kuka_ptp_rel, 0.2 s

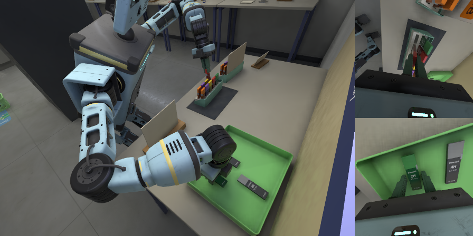R joints 108 71 -79 99 -94 90 -116, 491 -445 16, 0 0 -100, 60 80 0, 38. L joints 146 39 -108 119 101 -59 -42, 467 91 121, 18 -32 -93, 85 -43 31, 8. Torso joints 367. Base. Camera 459 -692 582, -18 67 -72, 98 11 -13

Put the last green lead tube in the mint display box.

R: PTP_REL {A1 0.09, A2 -0.12, A3 -0.01, A4 0.09, A5 -0.05, A6 0.30, A7 0.20}
R: GRIP(32.7)
L: PTP_REL {A1 -0.36, A2 -7.05, A3 0.10, A4 -7.25, A5 4.96, A6 -7.06, A7 -2.84}
L: GRIP(5.8)
